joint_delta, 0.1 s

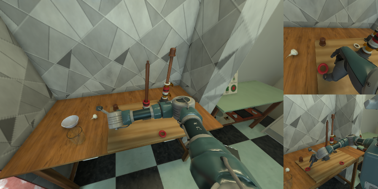R joints 76 35 -94 107 -149 82 -47, 599 -49 84, 31 33 -89, 72 -70 0, 45, tips 16 6 125, 15 87 126, 6 44 74, -10 40 66, -22 39 60. Torso joints 670. Base. Head -25 35. Camera 134 -40 608, 74 -34 -58, -42 -91 0

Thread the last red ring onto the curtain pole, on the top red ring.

R480461490455476492516499t500500500i500500500m500500500r500500500l500500500 B500500500
